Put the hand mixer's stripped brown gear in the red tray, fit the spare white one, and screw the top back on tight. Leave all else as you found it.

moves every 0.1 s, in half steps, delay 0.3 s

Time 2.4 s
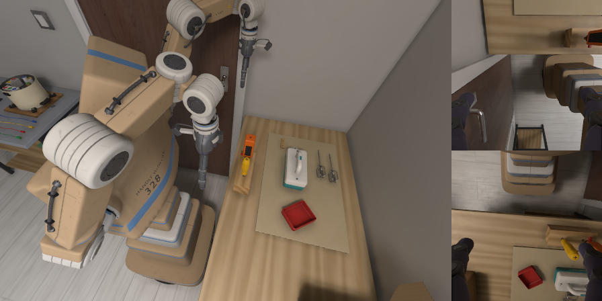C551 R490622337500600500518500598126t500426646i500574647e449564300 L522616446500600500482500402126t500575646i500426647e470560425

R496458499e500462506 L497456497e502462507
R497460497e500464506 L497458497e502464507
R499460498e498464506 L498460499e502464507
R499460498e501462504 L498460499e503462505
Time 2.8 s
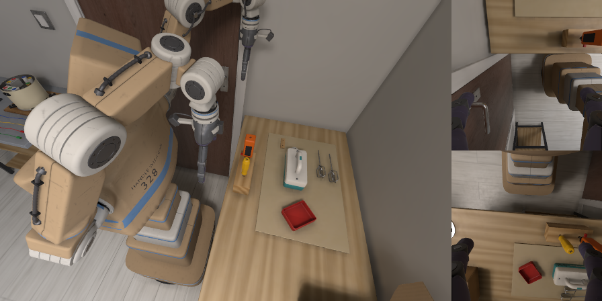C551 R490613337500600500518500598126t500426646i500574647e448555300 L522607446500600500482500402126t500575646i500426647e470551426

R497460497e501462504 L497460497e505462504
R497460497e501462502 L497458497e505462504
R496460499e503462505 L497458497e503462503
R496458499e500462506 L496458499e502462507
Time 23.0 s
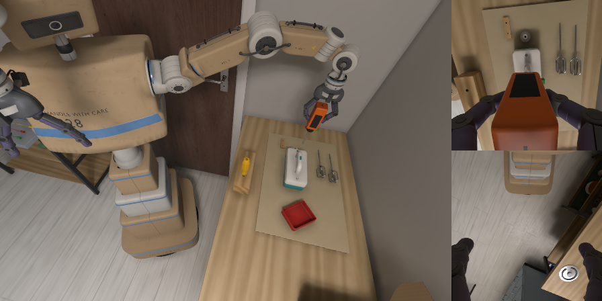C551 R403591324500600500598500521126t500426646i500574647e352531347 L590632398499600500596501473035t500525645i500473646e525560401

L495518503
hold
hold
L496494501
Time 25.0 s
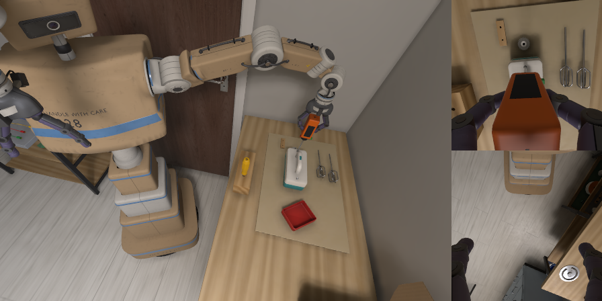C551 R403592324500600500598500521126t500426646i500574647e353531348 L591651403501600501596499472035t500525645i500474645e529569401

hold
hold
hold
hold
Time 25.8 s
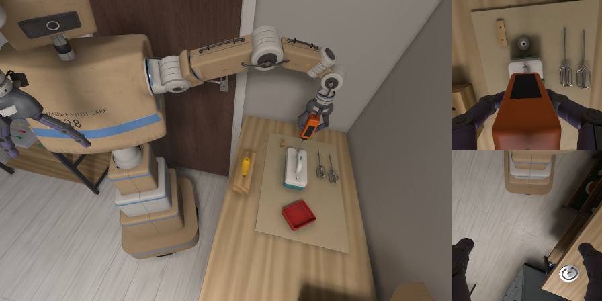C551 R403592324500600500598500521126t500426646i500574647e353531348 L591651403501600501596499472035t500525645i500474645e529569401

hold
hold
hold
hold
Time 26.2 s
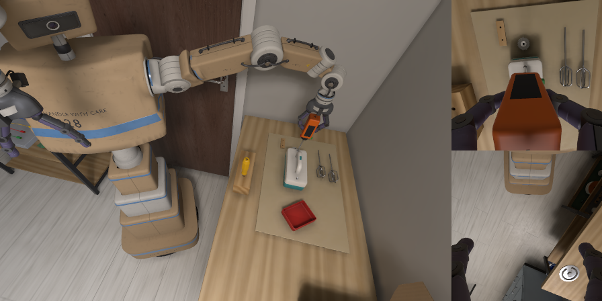C551 R403592324500600500598500521126t500426646i500574647e353531348 L591651402501600501596499472035t500525645i500474645e529569401

L494514505
hold
hold
hold
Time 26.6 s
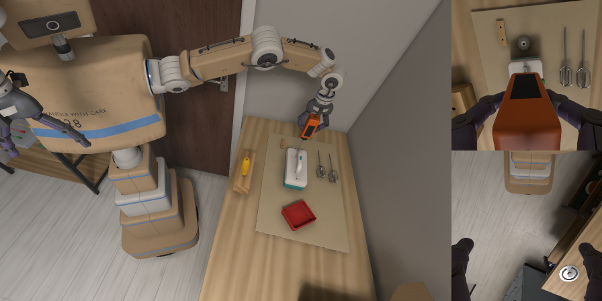C551 R403592324500600500598500521126t500426646i500574647e353531348 L591651402501600501596499472035t500525645i500474645e529569401

hold
hold
hold
hold
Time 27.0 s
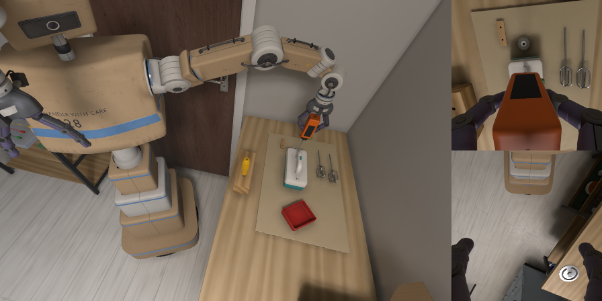C551 R403592324500600500598500521126t500426646i500574647e353531348 L591651403501600501596499472035t500525645i500474645e529569401

hold
hold
hold
hold
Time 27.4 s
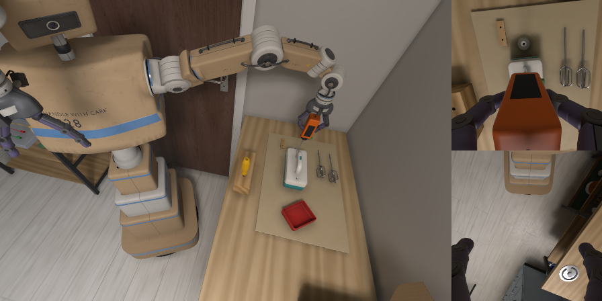C551 R403592324500600500598500521126t500426646i500574647e353531348 L591651403501600501596499472035t500525645i500474645e529569401

L494494505499498502500
L494478505
L489464501499498502500
L476458497
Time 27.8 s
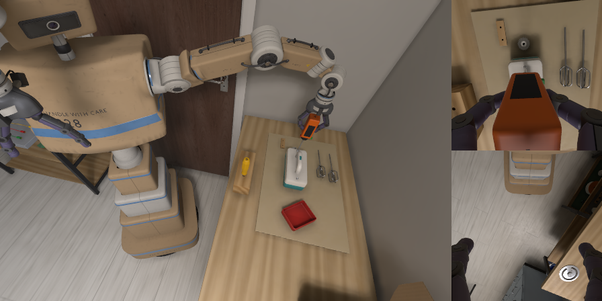C551 R403592324500600500598500521126t500426646i500574647e353531348 L591651403501600501596499473035t500525645i500474645e529569401

L449472491
L423488485
L401494480500498500500
L388498476499496502500
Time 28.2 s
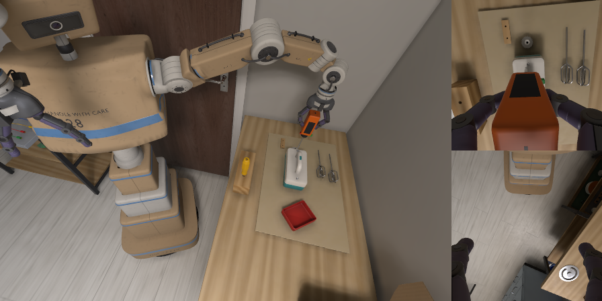C551 R403591324500600500598500521126t500426646i500574647e352531347 L588645402500600500597500474035t500525645i500473646e527564400

L382500477
L380500476501498502500
L380500476501496502500
L384498477e439476448
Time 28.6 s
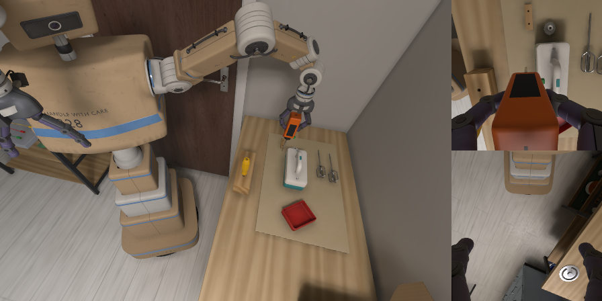C551 R403591324500600500598500521126t500426646i500574647e352531347 L566645397500600500597500476035t500525645i500473646e517551384

L395498481e445480460
L411498483499498504500e453486469
L433498488e465492479
L454498492e475496486
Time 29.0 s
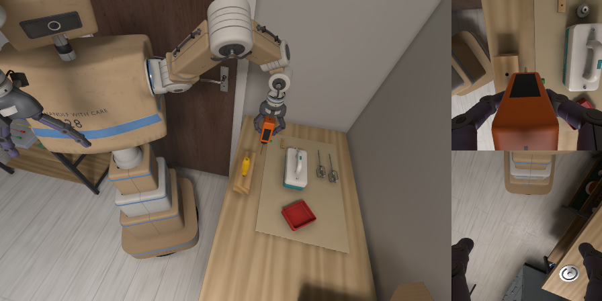C551 R403591324500600500598500521126t500426646i500574647e352531348 L541646391501600500597499477035t500525645i500473646e502544368

L478498497e490498493
L492496500e499500498
Le502500501
hold
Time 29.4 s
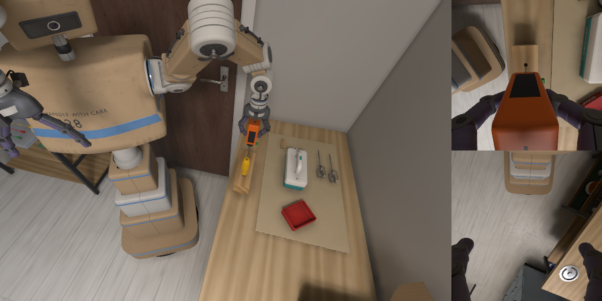C551 R403592324500600500598500521126t500426646i500574647e353531348 L529646389500600500598500478035t500525645i500473646e493542363

L497498503
L499512504501500498500
L498528506
L498530506501500498500
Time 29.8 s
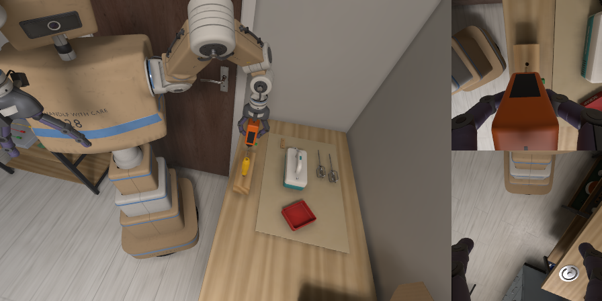C551 R403591324500600500598500521126t500426646i500574647e352531348 L529646389499600500598501478035t500525645i500473646e492541363

L499530504
L498534501
L498542501
L497548503
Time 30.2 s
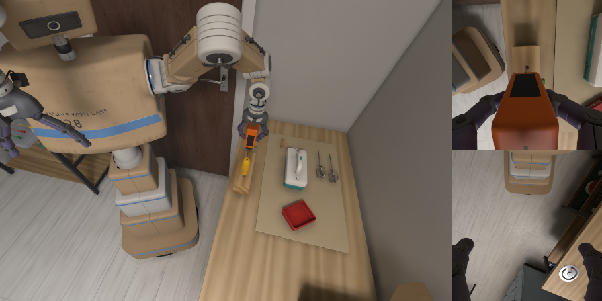C551 R403592324500600500598500521126t500426646i500574647e352531347 L529653389500600500598500478035t500525645i500473646e496545362

L497548503
L498536501
L498522501e516516503
hold
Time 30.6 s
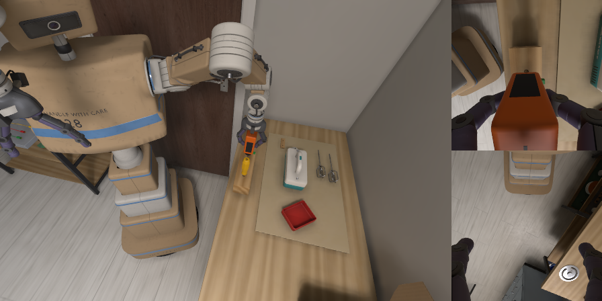C551 R403591324500600500598500521126t500426646i500574647e352531347 L529664389500600501598500478035t500525645i500473646e503552360

L496498501
hold
hold
L498498501t500482494i500527490
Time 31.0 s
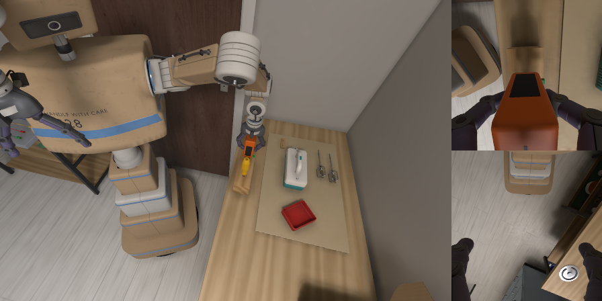C551 R403591324500600500598500521126t500426646i500574647e352531347 L529669389500600500598500478035t500525645i500473646e507556360

L498500501t500494499i500510498
Lt500501500i500499500
Lt500503500i500497500
Lt500505500i500495500
Lt500508500i500493500
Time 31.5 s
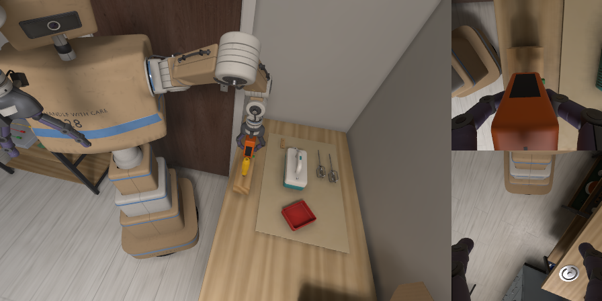C551 R403591324500600500598500521126t500426646i500574647e352531347 L529669389500600500598500478037t500526646i500473646e507556360

L497496503
L497490503i500497500
L498472501i500499501
L498452501
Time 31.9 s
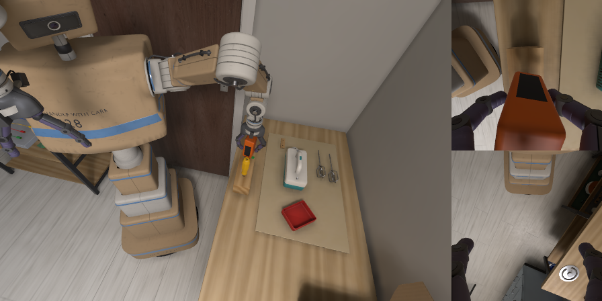C551 R403592324500600500598500521126t500426646i500574647e353531348 L529669389500600501598500478049t500533646i500467646e507557360

L498424501
L498404501
L504408501502500499500
L516424503509500499500
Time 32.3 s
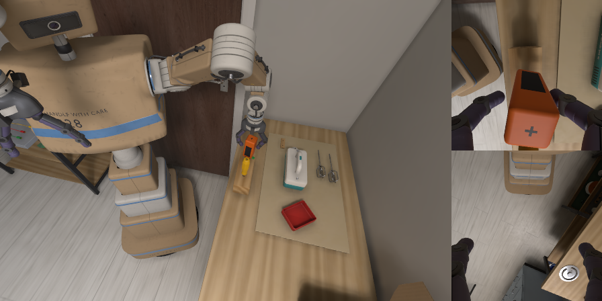C551 R403592324500600500598500521126t500426646i500574647e352531347 L529662389500600501598500478054t500535645i500465647e504553361

L548458502525500495500e476504476
L579486503538500493500e499540456
L596504502545500491500e518568447
L596520502547500489500e528584448
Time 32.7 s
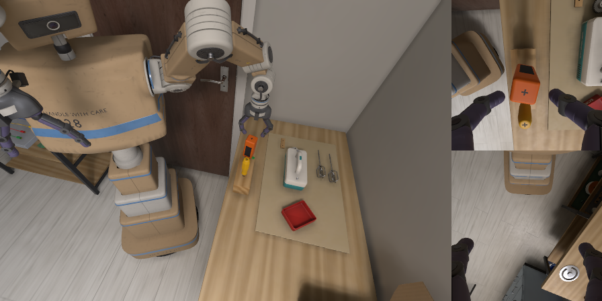C551 R403591324500600500598500521126t500426646i500574647e353531348 L532644390502600506598499478054t500535646i500465647e492542361

L575550502536500490500
L541578502521500492500
L515592505510500495500
L503592505
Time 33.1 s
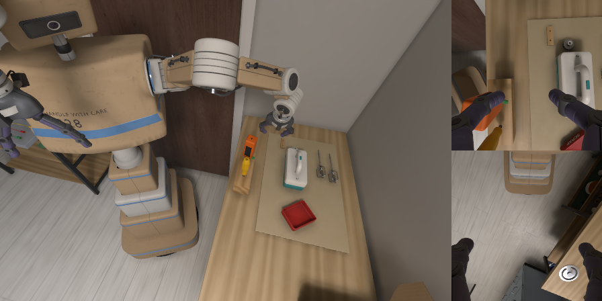C551 R403592324500600500598500521126t500426646i500574647e353531347 L553647390508592538598501478054t500535646i500465647e495555351

L497572503
L496548501
L496522501
hold
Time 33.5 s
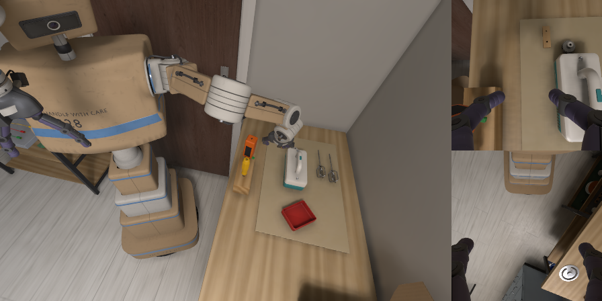C551 R403591324500600500598500521126t500426646i500574647e352531347 L557667391510589545598500479054t500535646i500465647e502572347

hold
hold
hold
hold
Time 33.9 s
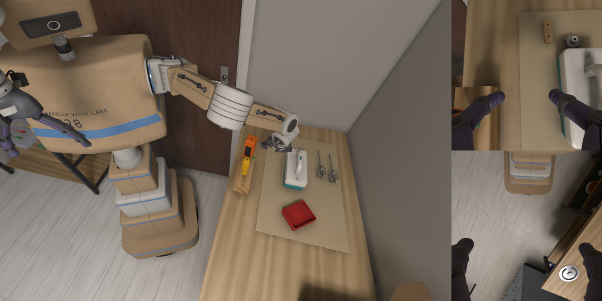C551 R403591324500600500598500521126t500426646i500574647e352531347 L557672391510589544598500478054t500535646i500465647e503577346

L500496500
hold
L498496501
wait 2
B500501500
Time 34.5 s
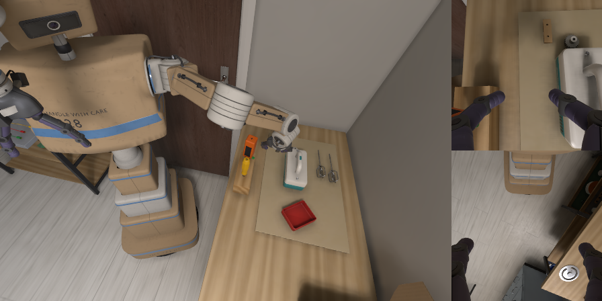C551 R403591324500600500598500521126t500426646i500574647e352531347 L557671391510589544598500478054t500535646i500465647e503577346

B504508500
B510521499
B516535499
B520544499
B521545500
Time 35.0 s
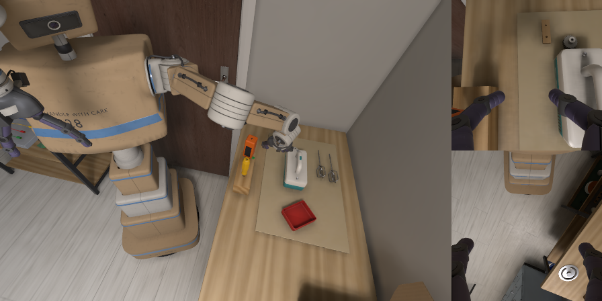C551 R404591324500600500598500521126t500426646i500574647e354531347 L559671390511589544598499478054t500535646i500465647e505577346

B518540500
B514531500
B508518500
hold
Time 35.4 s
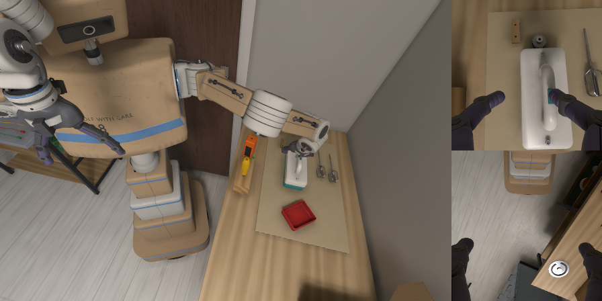C551 R427592318499600500598501521126t500426646i500574647e373531343 L581672385510589544598500478054t500535646i500465647e524577342

hold
hold
hold
hold
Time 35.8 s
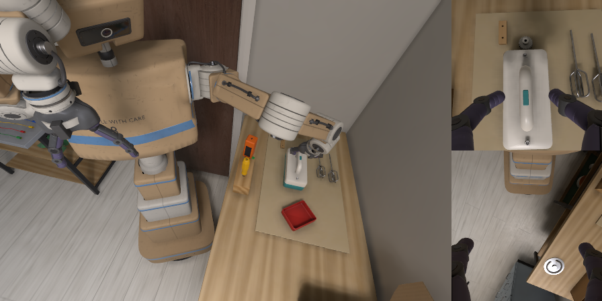C551 R432591317500600500598500521126t500426646i500574647e380531340 L586671384510589544598499478054t500535646i500465647e532576339

hold
hold
hold
hold
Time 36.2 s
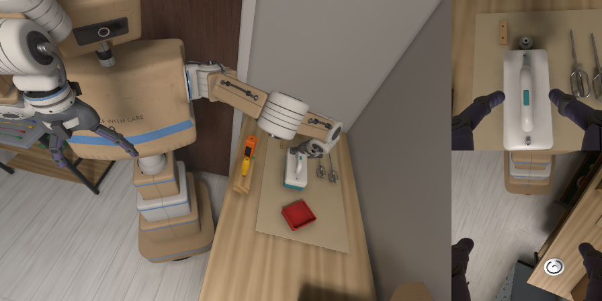C551 R433592317500600500598500521126t500426646i500574647e382531341 L586672384510589544598500478054t500535646i500465647e533577340

L498500501t500500501i500501500
L498516499t500496501i500505500
L497530497500502500500
L496532499t500495500i500505500
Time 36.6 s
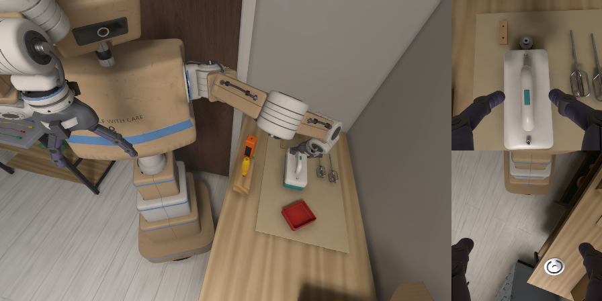C551 R432591317500600500598500521126t500426646i500574647e381531341 L586671384510589544598499478054t500535646i500465647e532576340

L496528501t500494500i500506500
L498516501t500494500i500506500
Lt500494500i500506500
Lt500494500i500506500
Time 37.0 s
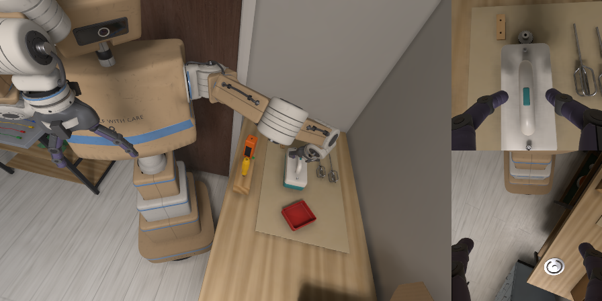C551 R432591317500600500598500521126t500426646i500574647e381531341 L586678383510589544597500477045t500531646i500470647e533581339

Lt500494500i500506500
Lt500494500i500506500
Lt500494500i500506500
Lt500494500i500506500
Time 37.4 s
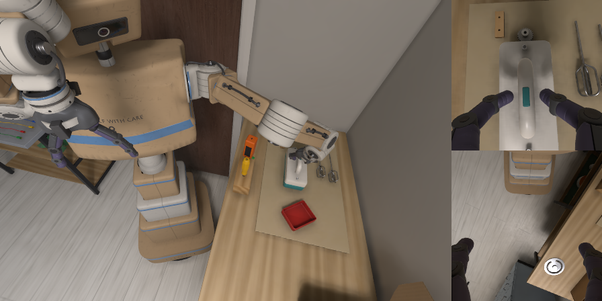C551 R432591317500600500598500521126t500426646i500574647e381531341 L586680383511589544597500477030t500523646i500477647e534582340

Lt500494500i500506500
Lt500499499i500502499
Lt500494497i500510496
Lt500488494i500518492
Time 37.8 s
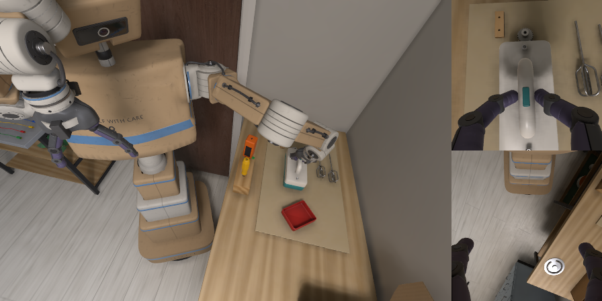C551 R432591317500600500598500521126t500426646i500574647e381531341 L586680383511589544597500477017t500516647i500483647e534582340

Lt500484493i500523489
Li500522490
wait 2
L498488501
L498480501
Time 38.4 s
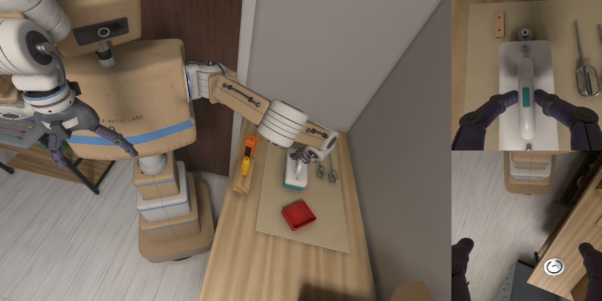C551 R432591317500600500598500521126t500426646i500574647e381531341 L586680383511589544597500477014t500515646i500485646e534582340

L498470501
L498460501
L498458501
L498464501
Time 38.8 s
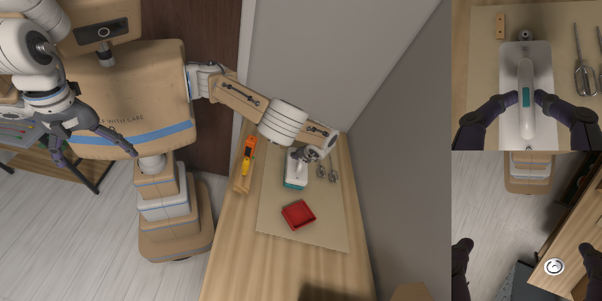C551 R432591317500600500598500521126t500426646i500574647e381531341 L586677383511589544597500477014t500515646i500485646e533581339

L498476501
hold
hold
hold
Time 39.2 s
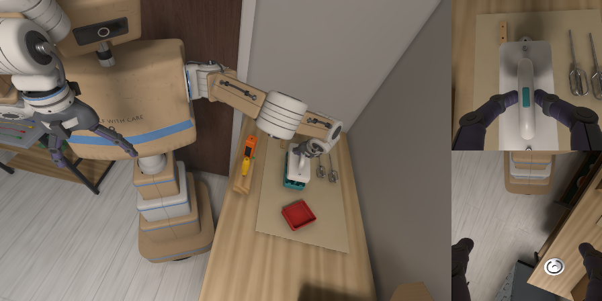C551 R432591317500600500598500521126t500426646i500574647e381531341 L586670383511589544597499477014t500515646i500485646e532576339

L475496507
L450494514
L423492520
L407494524
